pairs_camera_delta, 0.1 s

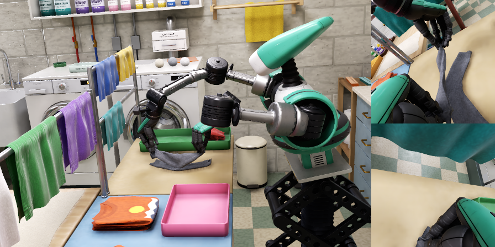R -139 103 1741, 29 95 10, -71 15 69, 0, tips 13 40 126, 17 52 126, 3 50 126, -13 47 122, -28 49 109. L 60 98 1703, -4 96 26, 98 -2 21, 0, tips 15 -39 125, 22 -52 126, 4 -50 125, -12 -47 121, -28 -49 110. Base. Camera 675, -8 -95 -29

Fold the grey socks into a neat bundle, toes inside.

R: position x=-1 y=-2 z=-6 rotation rx=+0.7 ry=-0.3 rz=+0.8 thumb thumb_x=+4 thumb_y=+27 thumb_z=-11 index index_x=+2 index_y=-15 index_z=-6 middle middle_x=+2 middle_y=-8 middle_z=-4 ring ring_x=+0 ring_y=+0 ring_z=+0 little little_x=+0 little_y=+1 little_z=+0 | L: position x=-2 y=+2 z=-13 rotation rx=+0.1 ry=+0.5 rz=-0.4 thumb thumb_x=+3 thumb_y=-25 thumb_z=-10 index index_x=-2 index_y=+14 index_z=-6 middle middle_x=+0 middle_y=+7 middle_z=-3 ring ring_x=+0 ring_y=+0 ring_z=+0 little little_x=+0 little_y=+0 little_z=+0 | base forward=+0 left=+0 turn_left=+0.0
